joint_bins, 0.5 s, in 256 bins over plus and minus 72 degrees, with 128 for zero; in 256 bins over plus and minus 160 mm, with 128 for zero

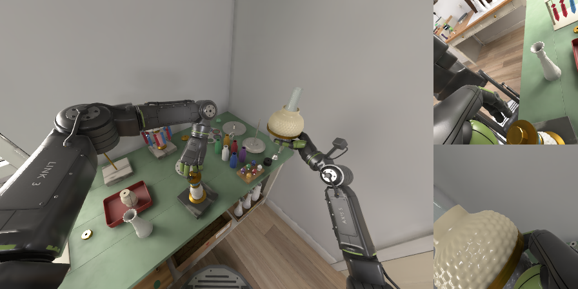R joints 8 27 7 111 -126 37 -116, 563 -254 291, 56 82 -11, 83 -56 0, 72, tips 15 5 124, 24 91 126, 6 93 125, -10 43 56, -22 41 51. L joints 96 14 -105 72 122 -109 -143, 438 94 227, 0 0 -100, 93 -36 0, 44, tips 14 -18 124, 24 -76 125, 6 -78 125, -10 -41 62, -22 -40 55. Torso joints 451. Base. Head 1 43. Camera 108 -1 665, 73 1 -68, 1 -100 0

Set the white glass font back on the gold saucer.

128 128 128 128 128 128 128 150 128 128 128 128 128 128 128 128 128 128 128 128 128 128 128 144 158 123 150 151 139 164 117 129 128 129 128 128 128 128 128 128 128 128 130 128 128 130 127 128 128 128 128 128
